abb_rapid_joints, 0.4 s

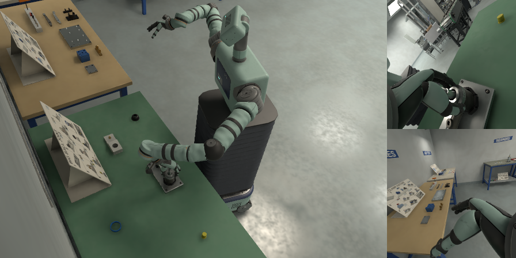R joints -40 84 62 144 -163 107 -67, 358 -459 1148, 78 9 -62, 1 -99 -13, 81, tips 13 -10 103, 18 89 104, 3 90 105. L joints 71 56 -76 75 153 -137 -105, 449 319 887, 0 -1 -100, 98 -19 0, 40, tips 14 -13 104, 21 -65 105, 5 -66 105. Torso joints 268. Base. Camera 717 1206 2235, -25 -62 -74, -95 30 8
T_ROB_R: MoveAbsJ [-40.1,84.2,61.9,143.5,-162.8,106.7,-67.1], vmax, fine, tool0;
T_ROB_R: g_MoveTo 80.6;
T_ROB_R: Set_thumb [12.6,-10.3,103.3];
T_ROB_R: Set_index [17.8,89.0,104.3];
T_ROB_R: Set_middle [3.4,89.6,105.3];
T_ROB_L: MoveAbsJ [71.1,56.2,-76.4,75.3,153.1,-136.9,-105.3], vmax, fine, tool0;
T_ROB_L: g_MoveTo 40.4;
T_ROB_L: Set_thumb [14.2,-12.5,104.4];
T_ROB_L: Set_index [20.6,-65.2,105.4];
T_ROB_L: Set_middle [5.5,-65.8,105.2];
Set_torso [267.5];
Set_base [0.0,0.0,0.0];

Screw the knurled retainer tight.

T_ROB_R: MoveAbsJ [-40.1,84.1,61.9,143.5,-162.8,106.5,-67.1], vmax, fine, tool0;
T_ROB_L: MoveAbsJ [71.3,55.3,-76.4,80.6,148.2,-142.9,-112.1], vmax, fine, tool0;
T_ROB_L: g_MoveTo 25.8;
T_ROB_L: Set_thumb [12.2,-30.5,101.4];
T_ROB_L: Set_index [19.7,-57.4,104.3];
T_ROB_L: Set_middle [5.4,-57.4,103.3];
Set_base [0.0,-0.1,0.0];
